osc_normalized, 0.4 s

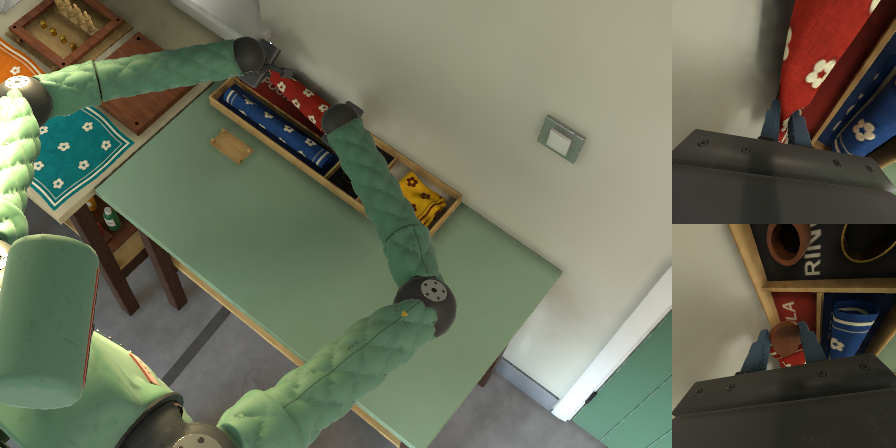R 944 174 79, 43 30 -85, -89 -1 -45, 39. L 966 436 71, 49 17 -85, -87 0 -50, 12. Base. Camera 16 -562 1809, 36 30 -88, 64 -77 0

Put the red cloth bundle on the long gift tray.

[0.040, 0.005, -0.113, 0.000, 0.000, 0.000, 0.99, 0.029, 0.003, -0.106, 0.000, 0.000, 0.000, 0.83, 0.000, 0.000, 0.000]
